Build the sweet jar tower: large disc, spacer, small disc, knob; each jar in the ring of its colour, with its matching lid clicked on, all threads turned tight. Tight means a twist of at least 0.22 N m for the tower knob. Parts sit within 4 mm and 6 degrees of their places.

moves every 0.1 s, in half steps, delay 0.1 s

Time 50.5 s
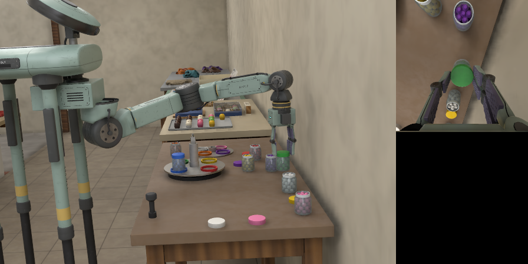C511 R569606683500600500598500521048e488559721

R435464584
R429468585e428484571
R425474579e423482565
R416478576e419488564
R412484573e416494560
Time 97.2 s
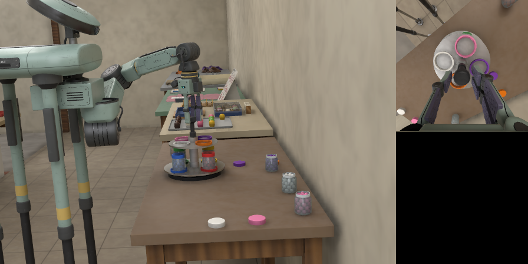C511 R491580715500600500549500587043e415544757

R500500500500394500500e500500500
R500500500500392500500e502502502
R500502500500392500500e502504502
R500500500500394500500e502504502
R500500500500394500500e498498498
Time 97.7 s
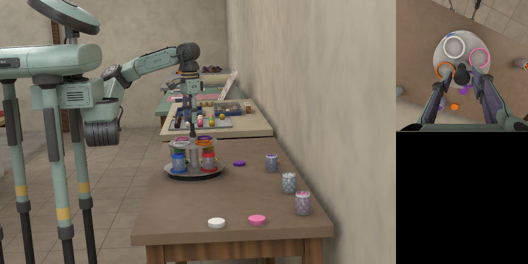C511 R491580716500600500455500589043e415543757

R500500500500392500500e498496498
R500500500500396500500e500500500
R500500500500416500500e502504502
R500500500500440500500
R500500500500466500500e498496498
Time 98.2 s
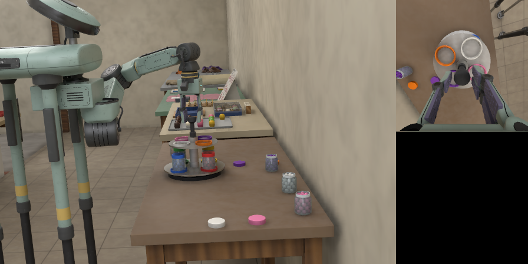C511 R491580715500600500403500523043e415543757

hold
hold
hold
R500500500500500500460
R500500500500500500460
R500500500500500500460
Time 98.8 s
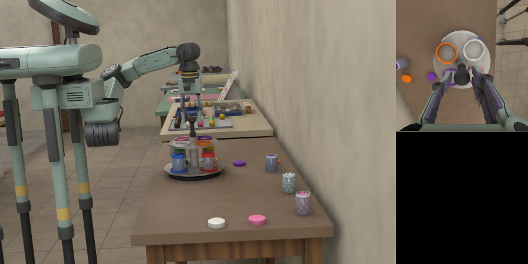C511 R491580715500600500401500513042e414543757

R500500500500500500463
hold
hold
R500500500500524500500
R500500500500564500500
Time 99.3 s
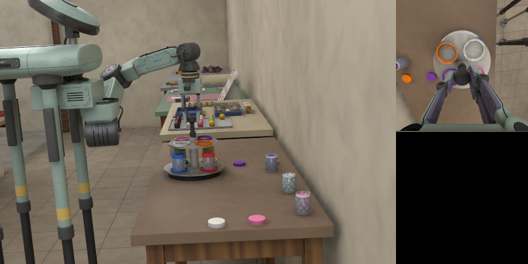C511 R491580715500600500401500513032e414543757

R500500500500594500500e516528512
R500500500500606500500e504510504
R500500500500608500500e498500500
R500500500500608500500e498496498
R500500500500608500500e500500500
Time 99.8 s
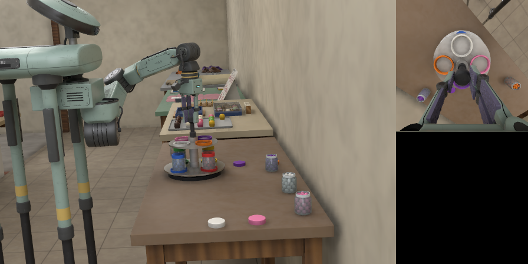C511 R491580715500600500439500579032e417548759

R500500500500606500500e502506502
R500500500500606500500e500500500
R500500500500606500500e496494498
R500500500500606500500e502504502
R500498502500606500500e504506502
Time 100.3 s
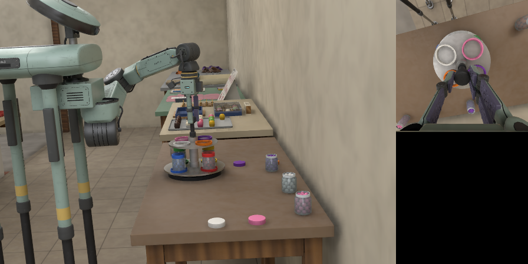C511 R491580715500600500533500595032e417547759

R500498502500606500500e498496498
R500498500500608500500e502500500
R502498500500606500500e504504502
R502498500500608500500e500496498
R502498500500606500500e498490496
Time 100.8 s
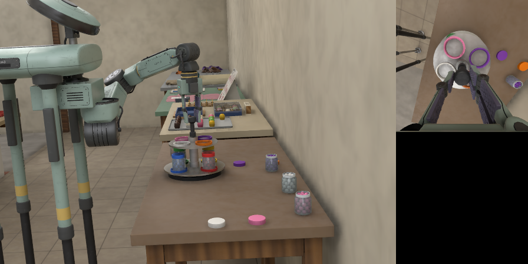C511 R491580715500600500596500527032e417549759

R502498500500610500500e502498500
R502498500500608500500e504500500
R502498500500608500500e502500500
R502498500500608500500e502496498
R502498500500606500500e500494498
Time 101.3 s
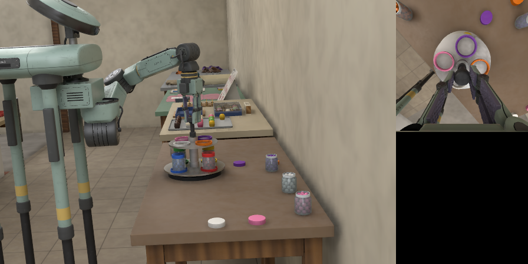C511 R491580716500600500576500435032e417548759

R502498500500606500500e504498500
R502498500500606500500e506508503
R502498500500594500500e515520506
R502498500500574500500
R502498500500548500500
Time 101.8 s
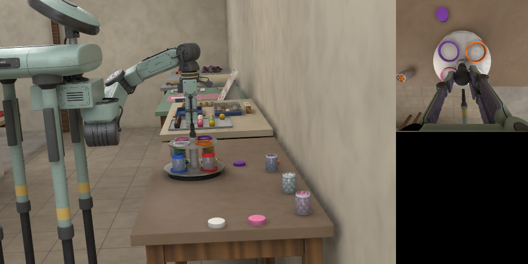C511 R491580716500600500493500400032e418550760

R500498500500522500500
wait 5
R500496498
hold
hold
R500496500500500500511
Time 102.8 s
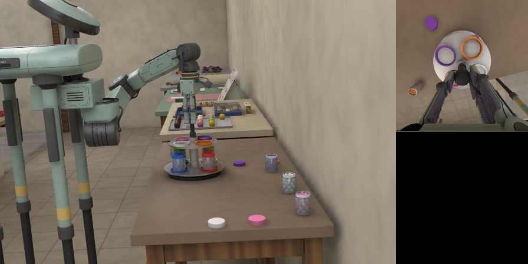C511 R491580716500600500471500404032e421554761

hold
hold
hold
hold
hold
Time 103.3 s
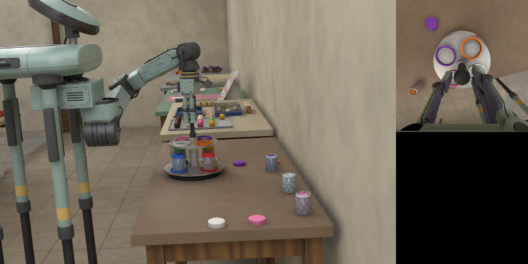C511 R491580716500600500471500404043e421554761

R500500500500476500500e487482495
R500500500500436500500e474458487
R498500500502404500500
R498500500500394500500
R500500500500394498500e483476490
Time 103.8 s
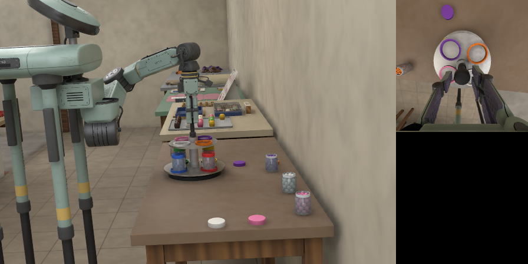C511 R491580715500600500520500402043e417547759

R502500500500392498500e494492497
R500500500500394500500e496492496
R500500500500392500500e498494498
R500500500500392500500e500500500
R500500500500394500500e502506502
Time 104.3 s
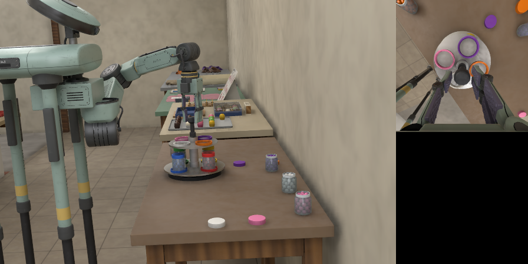C511 R491580716500600500593500462043e414543757

R500500500500392500500e502506502
R500498500500394500500e500500500
R500500500500392500500e498496498
R500500500500394500500e498498500
R500500500500394500500e500502502
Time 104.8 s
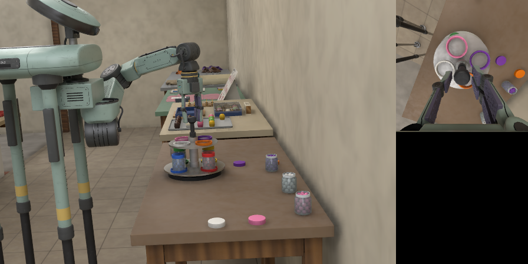C511 R491580716500600500583500556043e414543757

R500500500500394500500e502504502
R500500500500392500500e502504502
R500500500500394500500e498498500
R500500500500392500500e498496498
R500500500500392500500e498498498
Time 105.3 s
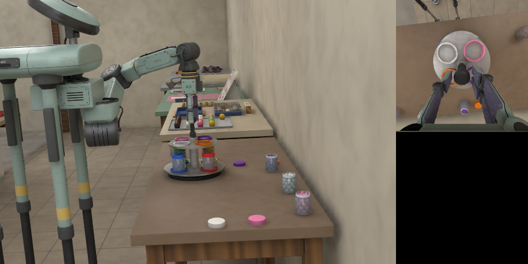C511 R491580716500600500500500600043e414543757

R500500500500394500500e500502500
R500500500500394500500e502504502
R500500500500392500500e502506504
R500500500500392500500e498498500
R500500500500406500500e498496498
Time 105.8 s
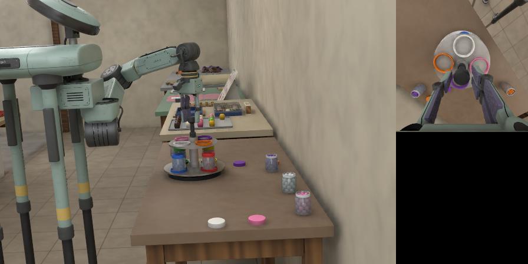C511 R491580716500600500417500556043e415544757

R500500500500426500500e498498498
R500500500500450500500e502504502
R500500500500478500500
hold
hold
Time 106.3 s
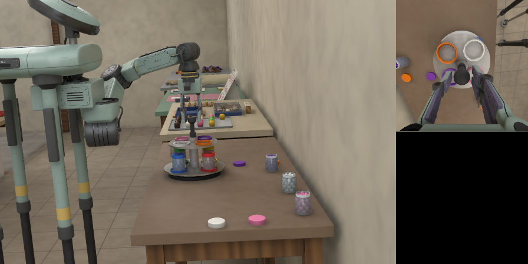C511 R491580715500600500401500512043e415543757

hold
hold
hold
R500502500
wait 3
R500500500500500500460
R500500500500500500460
R500500500500500500460
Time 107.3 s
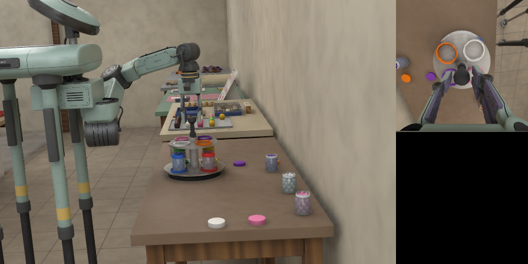C511 R491580715500600500401500512042e414544757

R500500500500500500463
hold
hold
R500500500500522500500
R500500500500564500500
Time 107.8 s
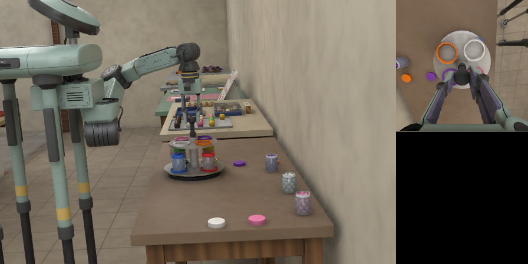C511 R491580715500600500401500512032e415544757

R500500500500596500500e513524511
R500500500500606500500e498498500
R500500500500606500500e500502500
R500500500500606500500e502506502
R500498500500606500500e500496498
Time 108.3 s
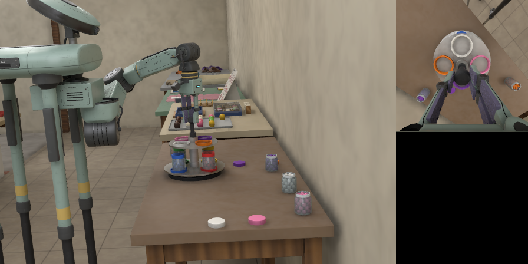C511 R491580715500600500439500579032e417548759

R500498500500608500500e496494498
R500498500500606500500e500502502
R500498500500610500500e500502502
R500498500500608500500e500500500
R500498500500606500500e500500500
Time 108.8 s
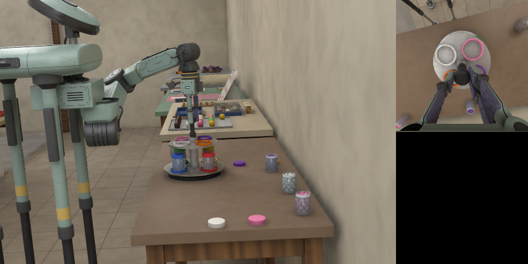C511 R491580715500600500532500595032e417548759

R500498500500608500500e498496498
R500498500500608500500e500500500
R500498500500606500500e502504502
R500498500500610500500e500500500
R500498500500608500500e496492496
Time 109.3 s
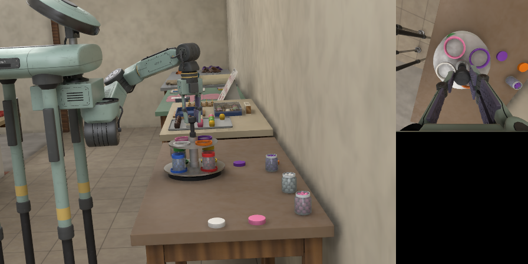C511 R491580715500600500596500528032e417548759

R500498500500608500500e502502500
R500498500500606500500e504504502
R500498500500610500500e500498500
R500498500500608500500e498494498
R500498500500606500500e502500500
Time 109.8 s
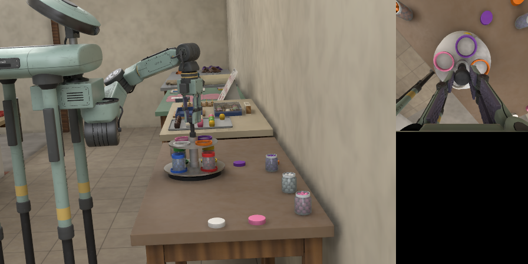C511 R491580715500600500576500435032e417548759

R500498500500608500500e502500500
R500498500500608500500e510512503
R500498500500596500500e519526508
R500498500500574500500e508510503
R500498500500548500500e496490496
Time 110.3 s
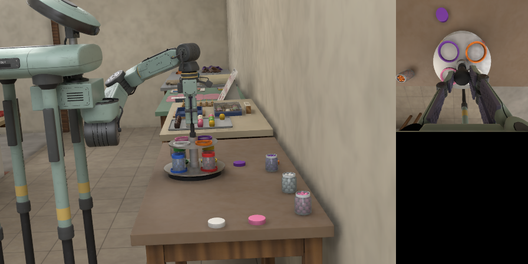C511 R491580716500600500492500400032e419551760

hold
hold
R500498500500500500500
hold
R500498500500500500511
hold
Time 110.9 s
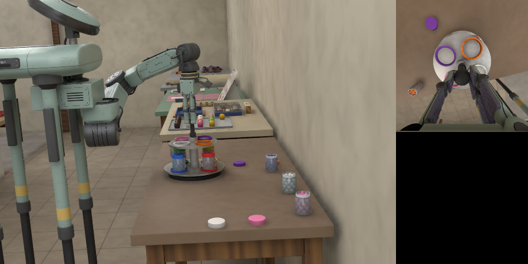C511 R491580716500600500471500404032e418550760

hold
hold
hold
hold
R500500500500478500500
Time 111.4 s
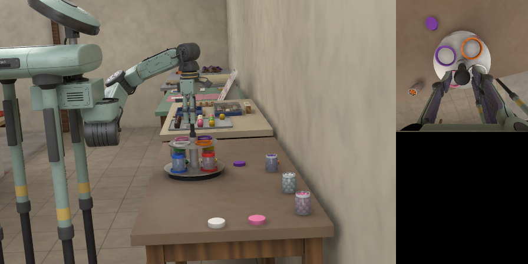C511 R491580716500600500471500404043e418550760

R500500500500436500500e478462486
R500500500500404500500
R498498500500392500500e484472488
R500500500500394500500e498498498
R500500500500394500500e502506502
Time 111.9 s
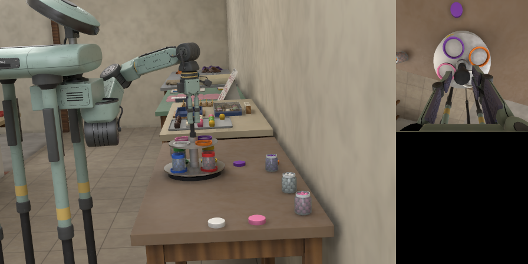C511 R491580715500600500539500408043e414543757

R500500500500392500500e500498500
R500500500500392500500e500500500
R500500500500394500500e500500500
R500500500500392500500e500502500
R500498500500394500500e500502502
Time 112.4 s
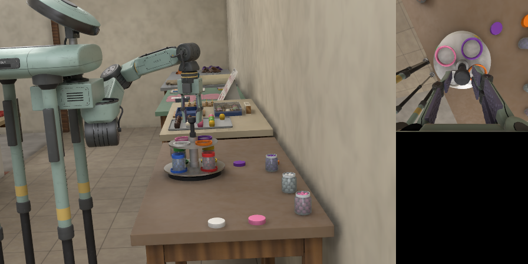C511 R491580715500600500598500481043e414543757

R500500500500392500500e502504502
R500500500500394500500e500500500
R500500500500394500500e498496498
R500500500500394500500e498496498
R500500500500390500500e502500500
